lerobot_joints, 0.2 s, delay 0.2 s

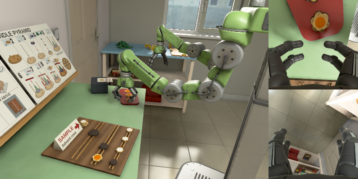R joints 15 24 72 16 121 147 53, 594 -330 130, 0 0 -100, 60 80 0, 126, tips 18 -74 147, 18 74 147, -18 74 147, -18 -74 147. L joints 0 10 49 59 105 165 122, 562 198 42, 0 -1 -100, -95 -31 0, 45, tips 19 31 131, 18 -30 131, -18 -30 131, -18 30 131. Torso joints 613. Base. Camera 25 1065 566, 44 -80 -41, -86 -50 5
{"right_j1.pos": 14.5, "right_j2.pos": 24.0, "right_j3.pos": 72.5, "right_j4.pos": 15.9, "right_j5.pos": 121.0, "right_j6.pos": 146.7, "right_j7.pos": 53.5, "right_grip.pos": 100, "right_thumb_x.pos": 18.4, "right_thumb_y.pos": -73.9, "right_thumb_z.pos": 146.7, "right_index_x.pos": 18.4, "right_index_y.pos": 73.7, "right_index_z.pos": 146.7, "right_middle_x.pos": -18.4, "right_middle_y.pos": 73.7, "right_middle_z.pos": 146.7, "right_ring_x.pos": -18.4, "right_ring_y.pos": -73.7, "right_ring_z.pos": 146.7, "left_j1.pos": 0.4, "left_j2.pos": 10.2, "left_j3.pos": 49.5, "left_j4.pos": 59.0, "left_j5.pos": 105.1, "left_j6.pos": 165.2, "left_j7.pos": 122.2, "left_grip.pos": 36, "left_thumb_x.pos": 18.5, "left_thumb_y.pos": 30.8, "left_thumb_z.pos": 131.0, "left_index_x.pos": 18.4, "left_index_y.pos": -30.1, "left_index_z.pos": 130.6, "left_middle_x.pos": -18.4, "left_middle_y.pos": -30.5, "left_middle_z.pos": 130.6, "left_ring_x.pos": -18.4, "left_ring_y.pos": 29.8, "left_ring_z.pos": 130.8, "t1.pos": 613.0, "forward.pos": 0.0, "left.pos": 0.0, "turn_left.pos": 0.0}

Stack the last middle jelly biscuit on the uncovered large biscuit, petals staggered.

{"right_j1.pos": 14.5, "right_j2.pos": 24.0, "right_j3.pos": 72.4, "right_j4.pos": 16.0, "right_j5.pos": 121.0, "right_j6.pos": 146.6, "right_j7.pos": 53.5, "right_grip.pos": 100, "right_thumb_x.pos": 18.4, "right_thumb_y.pos": -73.8, "right_thumb_z.pos": 146.7, "right_index_x.pos": 18.4, "right_index_y.pos": 73.6, "right_index_z.pos": 146.7, "right_middle_x.pos": -18.4, "right_middle_y.pos": 73.6, "right_middle_z.pos": 146.7, "right_ring_x.pos": -18.4, "right_ring_y.pos": -73.6, "right_ring_z.pos": 146.7, "left_j1.pos": 12.6, "left_j2.pos": 2.6, "left_j3.pos": 58.6, "left_j4.pos": 57.0, "left_j5.pos": 105.0, "left_j6.pos": 164.7, "left_j7.pos": 117.2, "left_grip.pos": 36, "left_thumb_x.pos": 18.5, "left_thumb_y.pos": 30.7, "left_thumb_z.pos": 131.0, "left_index_x.pos": 18.4, "left_index_y.pos": -30.2, "left_index_z.pos": 130.5, "left_middle_x.pos": -18.4, "left_middle_y.pos": -30.7, "left_middle_z.pos": 130.6, "left_ring_x.pos": -18.4, "left_ring_y.pos": 30.0, "left_ring_z.pos": 130.8, "t1.pos": 613.0, "forward.pos": 0.0, "left.pos": 0.0, "turn_left.pos": 0.0}
